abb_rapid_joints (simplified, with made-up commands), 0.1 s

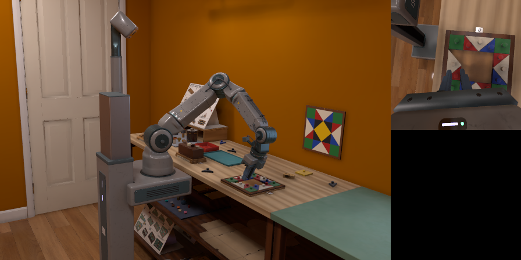R joints 9 48 -59 108 45 78 -11, 348 -295 59, -7 39 -92, 98 19 0, 20. Torso joints 472. Base. Camera -696 -1499 604, 53 82 -21, 85 -53 2
MoveAbsJ [9.0,47.8,-59.2,107.7,45.4,78.3,-10.6], v10, fine, tool0;
g_MoveTo 19.6;
Set_torso [471.6];
Set_base [0.0,0.0,0.0];

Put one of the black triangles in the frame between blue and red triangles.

MoveAbsJ [2.3,43.7,-62.6,113.3,44.7,77.7,-8.3], v300, fine, tool0;
Set_torso [472.5];
Set_base [0.2,0.0,0.0];
